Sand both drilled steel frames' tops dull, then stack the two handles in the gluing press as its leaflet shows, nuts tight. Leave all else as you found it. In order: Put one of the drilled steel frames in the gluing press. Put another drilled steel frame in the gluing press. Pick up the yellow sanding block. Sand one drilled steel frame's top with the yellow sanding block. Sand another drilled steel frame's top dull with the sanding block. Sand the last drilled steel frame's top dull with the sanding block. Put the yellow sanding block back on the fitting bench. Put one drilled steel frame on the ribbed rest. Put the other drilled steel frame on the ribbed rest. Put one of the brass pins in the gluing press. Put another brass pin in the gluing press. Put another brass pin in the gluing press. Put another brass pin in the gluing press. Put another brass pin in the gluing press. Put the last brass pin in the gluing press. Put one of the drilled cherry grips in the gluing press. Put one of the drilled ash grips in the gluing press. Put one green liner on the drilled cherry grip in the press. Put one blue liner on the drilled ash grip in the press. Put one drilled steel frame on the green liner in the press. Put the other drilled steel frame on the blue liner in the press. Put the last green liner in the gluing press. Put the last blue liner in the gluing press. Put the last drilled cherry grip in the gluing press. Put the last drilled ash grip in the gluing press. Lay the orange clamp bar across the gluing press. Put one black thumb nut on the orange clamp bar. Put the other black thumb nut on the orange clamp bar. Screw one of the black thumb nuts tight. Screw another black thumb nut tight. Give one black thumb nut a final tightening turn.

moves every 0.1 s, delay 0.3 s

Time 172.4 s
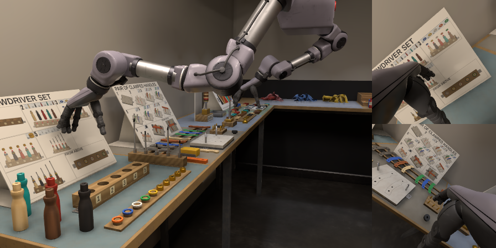C510 R572545646500600500406500535096t515488623i526605624m505606625r484606622l460602603e671467643 L424545489500600500594500465096t515512623i526395624m505394625r484394622l460398603e526504472

hold
R500503500e500503500 L500503500
R500510500e500510500 L500510500e500510500
R500517500e500517500 L500517500e500517500
R500520500e500520501 L500519500e500520500
R500517500e500517501 L500516500e500518500
R500509500e500509501 L500509500e500510500
Re500502501
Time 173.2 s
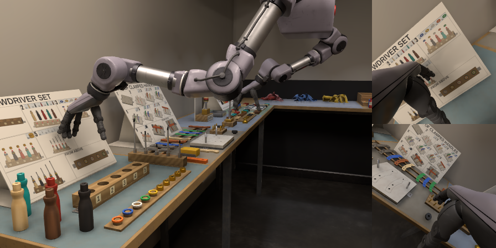C510 R573549646500600500406500535096t515488623i526605624m505606625r484606622l460602603e672470642 L424550489500600500594500465096t515512623i526395624m505394625r484394622l460398603e526508472

R500500500
L500500500
hold
hold
L499500498500499501500
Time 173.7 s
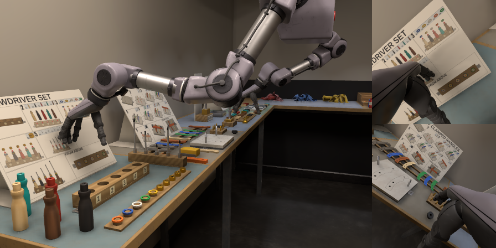C510 R572553646500600500406500535096t515488623i526605624m505606625r484606622l460602603e671475643 L424553489500600500594500465096t515512623i526395624m505394625r484394622l460398603e526512472

L498500494500497502500
L497500487499495504500
L495499480499492506500
L494498473499490509500
L493494468499489513500
L493490465499489516500
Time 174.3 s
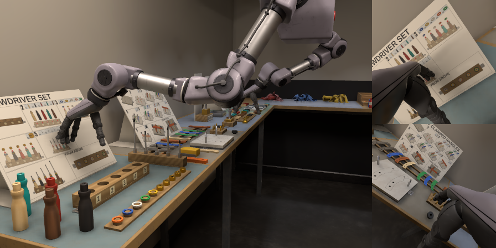C510 R572553646500600500406500535096t515488623i526605624m505606625r484606622l460602603e672475642 L423553487497600499595503468096t515512623i526395624m505394625r484394622l460398603e527513470

L494485464499489519500
L496480467500492521500
L498473472502496523500
L500465480504500524500
L502456491506506524500
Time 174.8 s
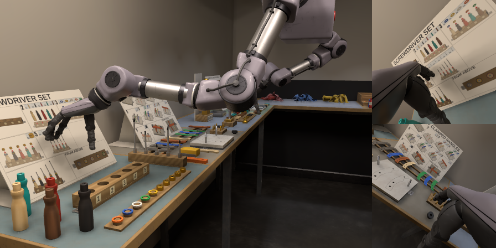C510 R572553646500600500406500535096t515488623i526605624m505606625r484606622l460602603e672475642 L419548470474597495596525487096t515512623i526395624m505394625r484394622l460398603e535514460

L504446506509513525500
L506433526509521525500
L510422550508528525500
L519419567505534524500
L533427576502539520500
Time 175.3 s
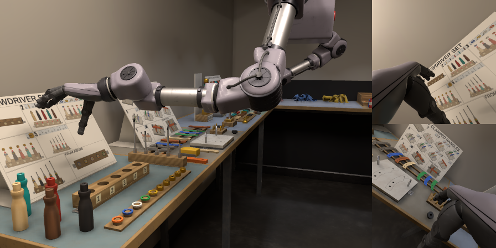C510 R573553646500600500406500535096t515488623i526605624m505606625r484606622l460602603e671475643 L418528463437578504577563487096t515512623i526395624m505394625r484394622l460398603e546509442

L548448575496542512500
L557470567491541506500
L563490556485539500500
L563508543480535494500
L559521526475530489500
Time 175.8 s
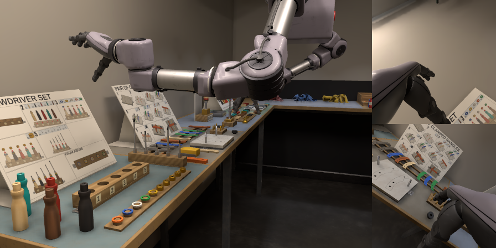C510 R572553646500600500406500535096t515488623i526605624m505606625r484606622l460602603e672475642 L431491498431552550533584457096t515512623i526395624m505394625r484394622l460398603e543502434

L551530510472523487500
L543534496469516486500
L535534485469510485500
L527531477469505486500
L520527472471501488500
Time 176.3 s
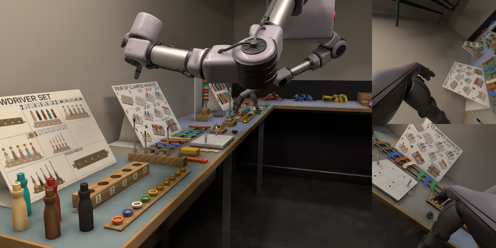C510 R572553646500600500406500535096t515488623i526605624m505606625r484606622l460602603e672475642 L462497517471579554506558419096t515512623i526395624m505394625r484394622l460398603e538495430

L514521471473497490500
L509516473477495492500
L506511476480495494500
L505508480484495496500
L503504485489496498500
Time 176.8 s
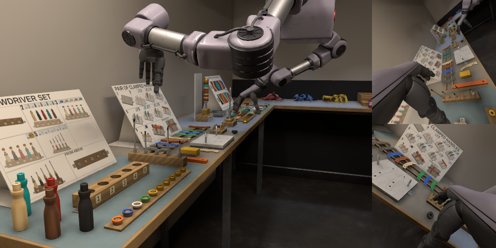C510 R573553646500600500406500535096t515488623i526605624m505606625r484606622l460602603e672475642 L477513504495600508508508401096t515512623i526395624m505394625r484394622l460398603e535490427

L502502491494498499500
hold
hold
hold
Lt517512495i501491497m500514501r501509501l502509504
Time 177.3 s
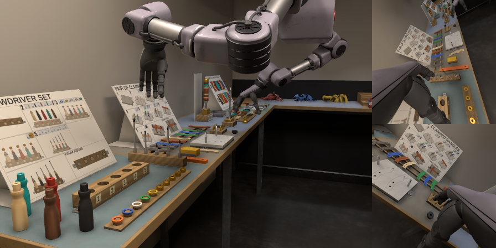C510 R572553646500600500406500535096t515488623i526605624m505606625r484606622l460602603e672475642 L480517494502599483516483403096t515512623i526395624m505394625r484394622l460398603e534487426

Lt516519491i501493497m500517501r502517503l503512506
Lt516518490i501493497m500515502r502517502l503513505
Lt517511491i501493497m500516499r502516501l503514504
Lt517504494m500516498r501516500l503514503
Lt517501494i501494496m500516497r501516499l503514502
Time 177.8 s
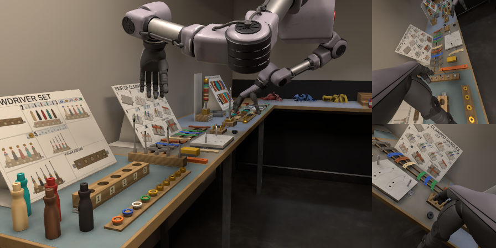C510 R573553646500600500406500535096t515488623i526605624m505606625r484606622l460602603e672475642 L480517494502599483516483403096t530526617i526389622m505408626r485406624l462407608e534487426

Lt517501493i501494496m500515495r501516498l503514501
Lt517499493i501494496m500515495r501516496l503514500
Lt517498493i501493496m500514494r501515495l503514499
Lt516497492m500514493r501515494l503514498
Lt516497491i501494496m500513492r501514493l503513497
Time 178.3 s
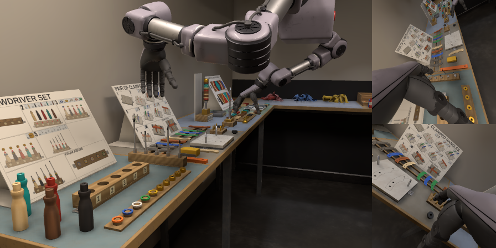C510 R573553646500600500406500535096t515488623i526605624m505606625r484606622l460602603e672475642 L480517494502599483516483403096t556532607i527383619m505432622r487431623l467429612e534487426

Lt515497491i501494496m500512492r501513493l503513496
Lt515496490i501494496m500511491r501513492l503513495
R497499502501500501500 Lt514496489m500511490r501512491l502512494
R491497506502499503500 Lt513497487i501494495m500510489r501511490l502512493
R482494512503498507500 Lt512496487i501494495m500509489r501510490l502511493
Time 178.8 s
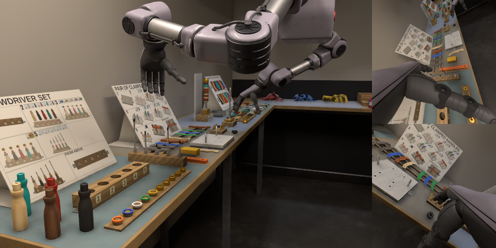C510 R573553646500600500406500535096t515488623i526605624m505606625r484606622l460602603e672475642 L480517494502599483516483403096t582527594i528376615m505453611r489454613l472451608e534487426

R473490519505497511500 Lt511495487m500508489r501509489l502510493
R465486525507496514500 Lt511494486i501494495m500507488r501508489l501506494
R459481528509494516500 Lt510494486i501495495m500506488r500508488l501503496
R453476531510491518500 Lt509494486i501495495m500503491r500505490l500502496
R450471531511489519500 Lt508493485i501495495m500501493r500502492l500502496
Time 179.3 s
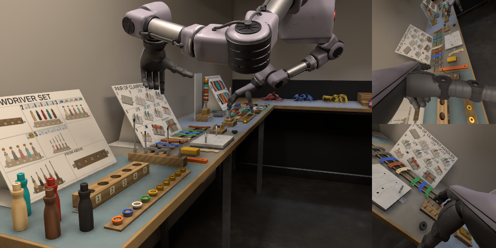C510 R563550652489599505406488532096t515488623i526605624m505606625r484606622l460602603e669476644 L480517494502599483516483403087t602520574i529368609m505468593r490471596l475469597e534487426

R448467531511487518500 Lt507493485m500499495r500500494l500502496
R452466530512485516500e472512515 Lt506493485i501495495m500498496r500499495l500502496
R455466530512483513500 Lt506492485i501495495m500498496r500499495l500501496
R460469531513481509500 Lt505492484i501495494m500498495r500499495l500501496
R466472532512481504500 Lt503494487i501495494m500498495r500499495l500501496
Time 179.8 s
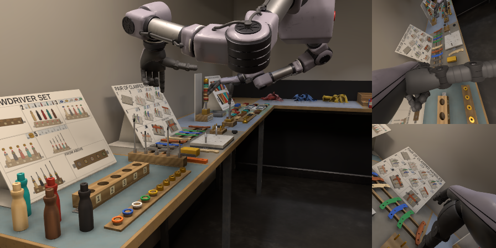C510 R537535667457589516411455510096t515488623i526605624m505606625r484606622l460602603e659482650 L480517494502599483516483403077t616509551i530362603m505471580r491477582l476473590e534487426

R474476535511483498500 Lt501499492i501495494m500498496r500499495l500501496
R484480540510486493500 Lt500502496m500497496r500498496l500501496
R494484544508489488500 Li500499498m500497496r500498496l500500496
R503487549505493484500 Lm500497496r500498496l500500496
R512487553503498481500 Li500502502m500497497r500498496l500500496
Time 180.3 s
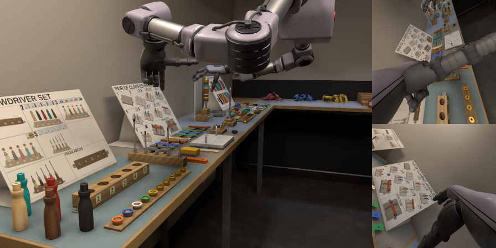C510 R519520684445581518418451472096t515488623i526605624m505606625r484606622l460602603e642484659 L480517494502599483516483403071t622498533i530355595m505468573r490475574l476475583e534487426

R521487553500503479500 Lm500497497r500498496l500500496
R528486550498506478500 Lm500497497r500497496l500500496
R533486546496509479500 Lm500497497r500497497l500500496
R536485539494511480500 Lm500497498r500497497l500500496
R538485533493512481500 Lr500497497l500499496
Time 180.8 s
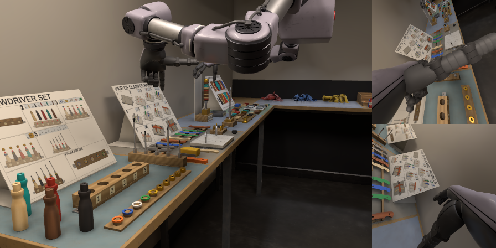C510 R525514710471593520409479464096t515488623i526605624m505606625r484606622l460602603e627478668 L480517494502599483516483403071t623496534i530356596m505463567r490471567l476475577e534487426

R535486525492512484500 Lr500497497l500499496
R532488518492511487500 Lr500497497l500499496
R528489513492510489500 Lr500497497l500499496
R522491509494508491500 Lr500497497l500499496
R515494505496505494500 Ll500498497
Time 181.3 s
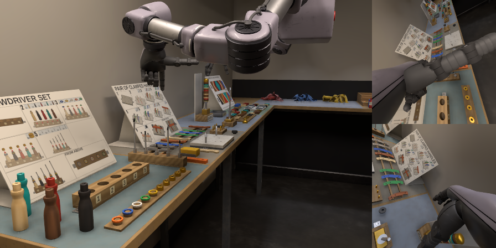C510 R544507728505599511402507483096t515488623i526605624m505606625r484606622l460602603e619469673 L480517494502599483516483403073t623496534i530357597m505459564r489466562l476474570e534487426

R508497502498502496500 Ll500498497
R503498500499501498500 Lr500499500l500498497
Ll500498497
R500500500 Ll500498497
Ll500498497
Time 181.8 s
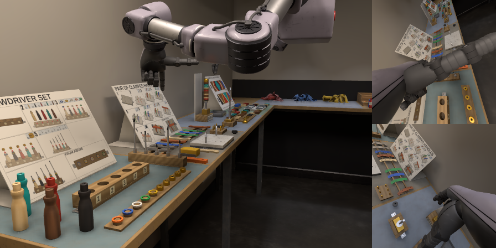C510 R553503731517598501402518492096t515488623i526605624m505606625r484606622l460602603e616465675 L480517494502599483516483403073t623496534i530357597m505459564r489463559l475472564e534487426

Ll499498497
Rm500491500r500498500 Ll499498497
Rm500470494r502475500l502490504 Ll499498497
Rm500447474r505445484l508461504 Ll499498497
Ri500499500m500449453r504441458l512439482 Ll499497497
Rm500470457r502462446l510449455
Rr500489464l504476457
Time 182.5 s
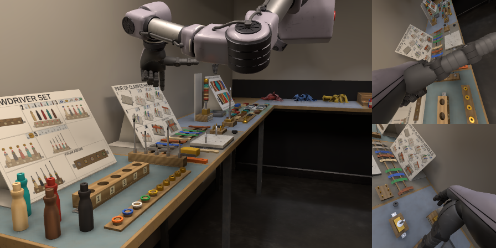C510 R553503731518598501402518493096t515488623i526605624m505594625r485599622l461600604e616465675 L480517494502599483516483403073t623496534i530357597m505459564r489462559l474467558e534487426

Rr500499484
Rr500500495l500500493
Rl500500496 B500501499
B502508496
B505520490
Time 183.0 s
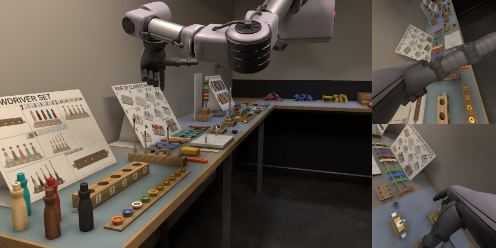C510 R553503731518598501402518493071t515488623i526604624m505544575r489541569l473537564e616465675 L480517494502599483516483403073t623496534i530357597m505459564r489462559l473464555e534487426

B509534483
B512546477
B515555473
B517561469
B517562469
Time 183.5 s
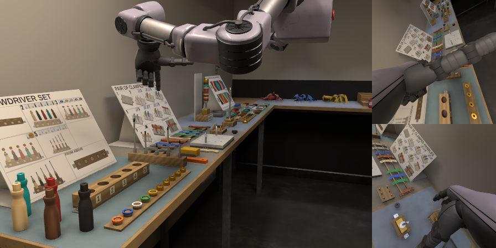C510 R554503726518598501402518495071t515488623i526604624m505543575r489540566l473537560e615465668 L474517491502599483513483402073t623497533i530357597m505459564r489462559l473464555e526487422

B516560470
B515556472
B513548476
B510536481
B506522488
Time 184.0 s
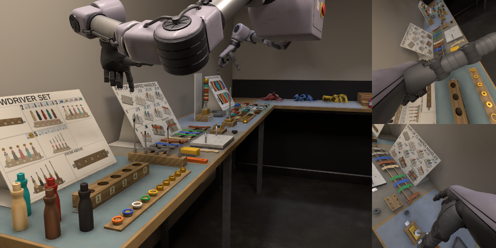C510 R555503705518598499402518506071t515488623i526604624m505543575r489540566l473537560e610465641 L451517480500599483503483402074t623497533i530357597m505459564r489462559l473464555e496487405

hold
hold
hold
hold
hold
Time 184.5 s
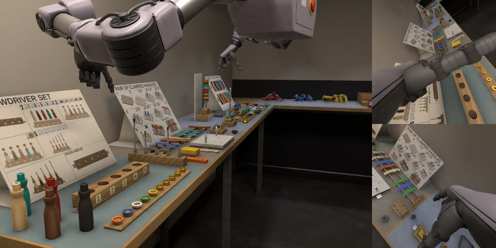C510 R555503693517598498402518511071t515488623i526604624m505543575r489540566l473537560e606465626 L438517474499599483497483402074t623497533i530357597m505459564r489462559l473464555e478487398

hold
R499501498i500499501
R495508489500497498500t500503501i499492501
R491515478501493495500t500507501i499488501
R486523467501489492500t500510501i499487500
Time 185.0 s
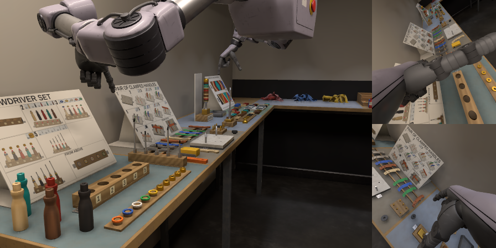C510 R555503694518598498402518511071t515488623i526604624m505543575r489540566l473537560e606465627 L438517475499599483497483402074t623497533i530357597m505459564r489462559l473464555e479487398

R484527460501488491500t500511500i499490495
R482529457501487491500t500510498i499490491
R482530455501487491500t500511493i499490487
R481530455501487491500t500511489i499491489
R482530456501487491500t500510486i499491493
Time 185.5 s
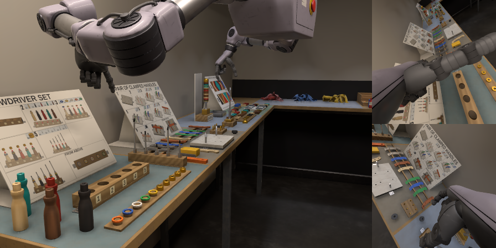C510 R550513679529596504404529497050t515500624i524587623m505543575r489540566l473537560e611469624 L438517475499599483497483402074t623497533i530357597m505459564r489462559l473464555e478487398

R482530456501486491500t500510490i499491497
R482530455501486491500t500510495i500497499
R482530456501487491500t500505499i500497500
R483528459501488491500t500503500i500498500
R486522466500490493500m500500499
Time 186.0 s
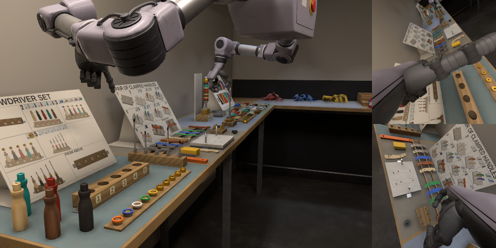C510 R541529656542589516414545476025t515517609i523571610m505543575r489540566l473537560e609481619 L438517475499598483497483402074t623497533i530357597m505459564r489462559l473464555e478487398

R490516475500493495500t501508498i500492497m500500497r500500498l500500498
R495508488500496497500t500501500i500499500m500500499r500500501l500500499
R498503496t500502499i500498499r500500501
Rt499498501i500504502m500500502l500500501
Rm500500501
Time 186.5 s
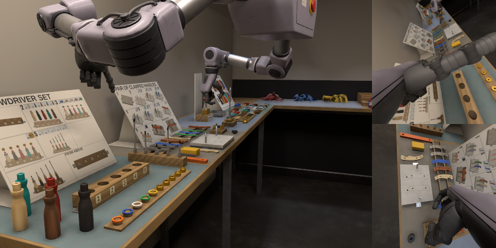C510 R535540639549583525426555463015t516525608i523566608m505544573r489540565l473537559e600497610 L438517475499598483497483402074t623497533i530357597m505459564r489462559l473464555e478487398

hold
R500500500
R498501500499499501500
R495503499497496504500
R491505499494492507500
R489506499492489509500
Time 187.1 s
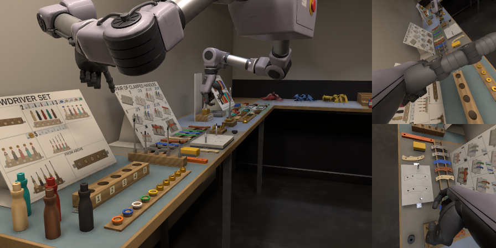C510 R535540639550583525426556462017t515524609i523569610m505543574r489540566l473537560e599498609 L438517475499599483497483402074t623497533i530357597m505459564r489462559l473464555e478487398

R486507500491488510500
R486507500491487510500
R486507500491487510500
R485508499491488511500
R485508500491488511500
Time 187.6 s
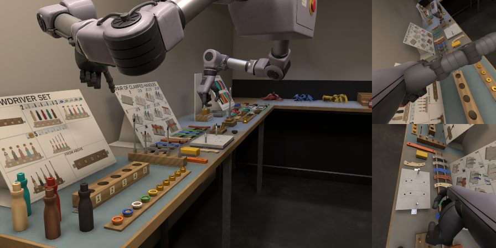C510 R530543638536591522427542446017t515524609i523569610m505543574r489540566l473537560e597499609 L438517475499599483497483402074t622497533i530357597m505459564r489462559l473464555e478487398

R486508500491488510500
R486508500491487510500
R486508500491488510500
R488507500492489509500
R491505500494492507500
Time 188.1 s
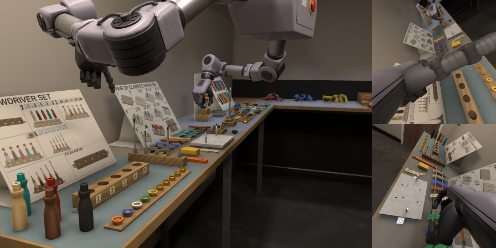C510 R521547638515598512436518425017t515524609i523569610m505543574r489540566l473537560e591501608 L438517475499599483497483402074t622497533i530357597m505459564r489462559l473464555e478487398

R494503500497495504500
hold
hold
hold
hold
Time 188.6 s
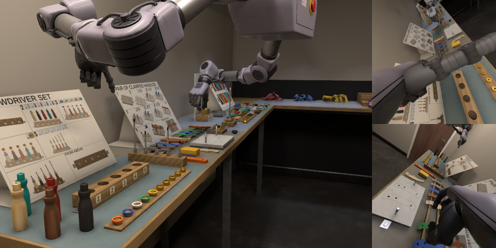C510 R515550637500600500448500414017t515524609i523569610m505543574r489540566l473537560e582501608 L438517475499599483497483402074t622497533i530357597m505459564r489462559l473464555e478487398

hold
R492500489
R483500476
R474501463499501500500
R470500458
R467500454500501500500
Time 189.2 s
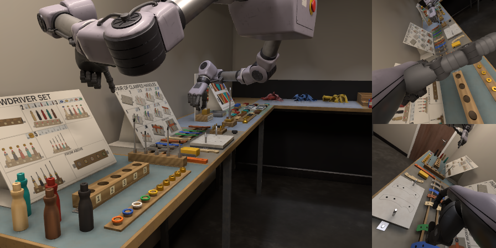C510 R513550634500600500449500414017t515524609i523569610m505543574r489540566l473537560e582501608 L438517475499599483497483402074t622497533i530357597m505459564r489462559l473464555e478487398

R467500454500501500500
R467500453
R467499454499501501500
R468499455500501501500
R467500454500502500500
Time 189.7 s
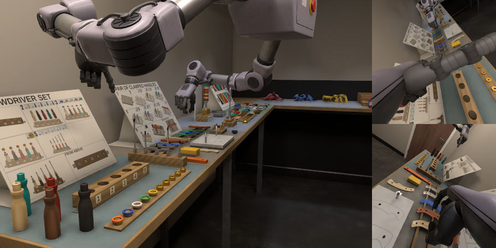C510 R498551612501600500447501415017t515524609i523569610m505543574r489540566l473537560e575510597 L438517475499598483497483402074t622497533i530357597m505459564r489462559l473464555e478487398

R467500454
R468501455
R472506461500501501500
R478514468
R488524482
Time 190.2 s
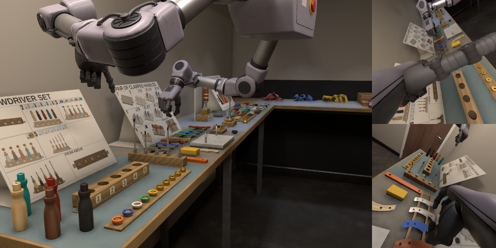C510 R481551588501600500445501416017t515524609i523569610m505543574r489540566l473537560e563516581 L438517475499598483497483402074t622497533i530357597m505459564r489462559l473464555e478487398

R496531493
R500535499
R500535500
R500533500
R500526500
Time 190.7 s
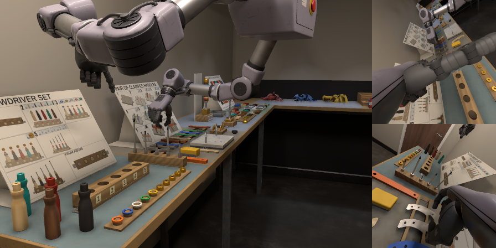C510 R474561577500600500445500417017t515524609i523569610m505543574r489540566l473537560e557518570 L438517475499599483497483402074t622497533i530357597m505459564r489462559l473464555e478487398

R500516500500500500500
R500506501
hold
hold
R500508500
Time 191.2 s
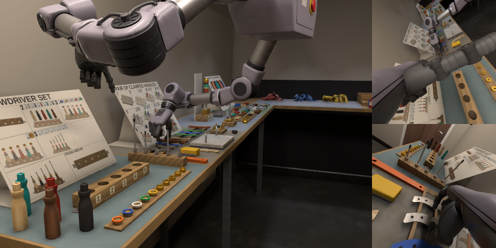C510 R474575576500600500445500417017t515524609i523569610m505543574r489540566l473537560e556518569 L438517475499599483497483402074t622497533i530357597m505459564r489462559l473464555e478487398

R500516500
R501518500500501500500
R501514500
hold
R500502500
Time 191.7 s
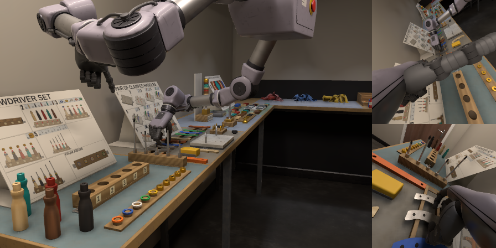C510 R474579577500600500445500417017t515524609i523569610m505543574r489540566l473537560e556518569 L438517475499599483497483402074t622497533i530357597m505459564r489462559l473464555e478487398

hold
hold
Rt500504500i499496500
Rt500505500i499495500
Ri499495500
Ri499494500
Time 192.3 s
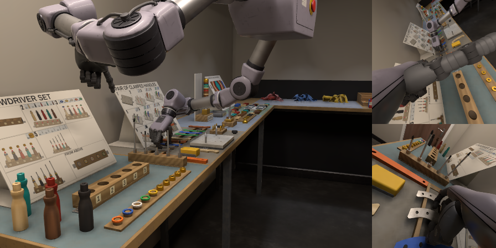C510 R474581577500600500444500417017t515524609i523569610m505543574r489540566l473537560e556518569 L438517475499599483497483402074t622498533i530357597m505459564r489462559l473464555e478487398

Ri499494500
Rt500497499i500499499
Rt501503498i500496497m500500499r500500499l500500499
Rt501503498i500498497m500500497r500500497l500500498
Rt501504499i500496498
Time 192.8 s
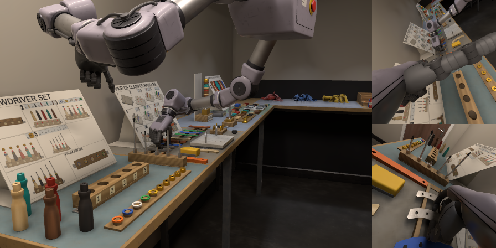C510 R474581577500600500444500417010t515528609i522561611m505543574r489540566l473537560e556518569 L438517475499599483497483402074t622498533i530357597m505459564r489462559l473464555e478487398

Rm500500497r500500497l500501498
Ri500495499
Rt501504499i500494498m500500498l500501498
R500492500t501506499i500493498r500501499
R500478500
R503464503t501508497i500492496m500500498r500501498l500500499
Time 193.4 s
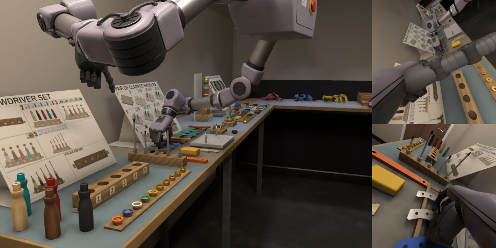C510 R474581577500600500444500417010t515528608i522561609m505544570r489540562l473538557e556518569 L438517475499599483497483402075t622498533i530357597m505459564r489462559l473464555e478487398

R509455507t501510496i499491495l500500499
R521461514
R534478521t501511496i499490495m500500499r500500499l500501499
R545492527499501499500
R547498529t502513495i499488494m500501498r500500498l500501498
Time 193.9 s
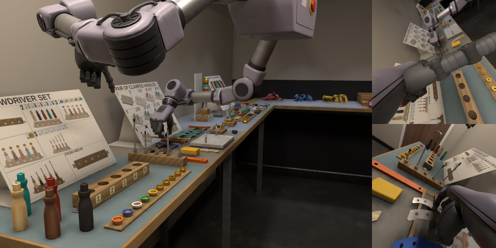C510 R476568578500600500444500417009t515527609i522560610m505544568r488541560l473538555e559519570 L438517475499599483497483402075t622498533i530357597m505459564r489462559l473464555e478487398

R546499529500501500500
R547500530500501500500t502514494i499487493m500501498r500501498
R548501530
R546501529500501500500t503515493i499486491m500500499l500500499
R547500529
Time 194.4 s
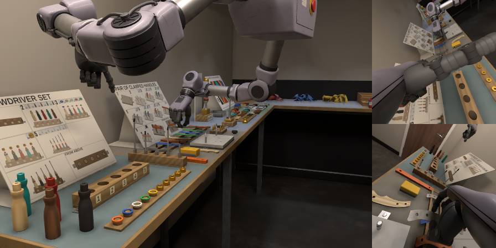C510 R496562591500600500443500418010t515528609i522560610m505544566r488542558l472540553e578519580 L438517475499599483497483401075t622498533i530357597m505459564r489462559l473464555e478487398

R548500529t503517493i499485491m500500498r500500499
R542503526500501500500
R535509522
R524516515
R513522508
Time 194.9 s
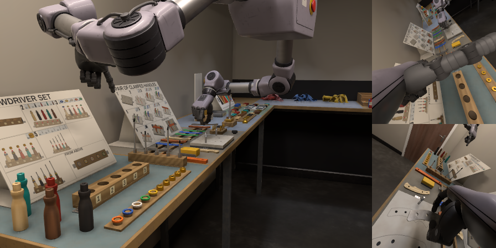C510 R521562607500600500442500419010t515528609i522560610m505545564r488542557l472540552e601512592 L438517475499599483497483401075t622498533i530357597m505459564r489462559l473464555e478487398

R505526503500500499500
R500525500
R499519500
R500510500
R500502500
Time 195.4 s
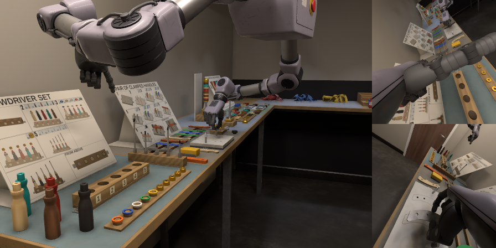C510 R532571614500600500441500419010t515528609i522560610m505545563r488542556l472540552e607509594 L438517475499599483497483402075t622498533i530357597m505459564r489462559l473464555e478487398

hold
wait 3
R500499501
hold
R500500501
hold
